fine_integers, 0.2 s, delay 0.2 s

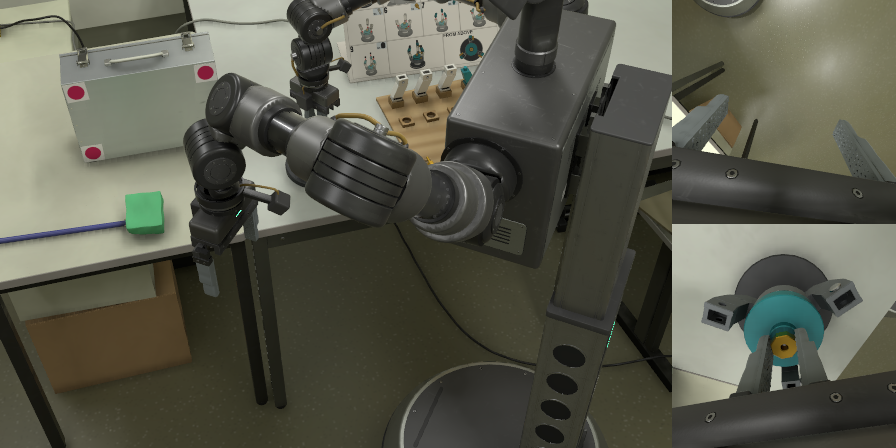R 580 -255 127, -1 0 -100, -96 27 1, 24. L 359 455 484, 0 0 -100, 0 100 0, 110. Base. Camera -198 1213 1494, 31 -63 -71, -91 -42 -3
57970,-25548,12674,18966,-25010,-77,2415,35868,45494,48377,2,-31415,-5,11000,0,0,0

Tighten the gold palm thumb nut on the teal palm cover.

57998,-25378,12653,5464,-30871,-49,0,35886,45529,48341,0,-31415,5,11000,0,0,0
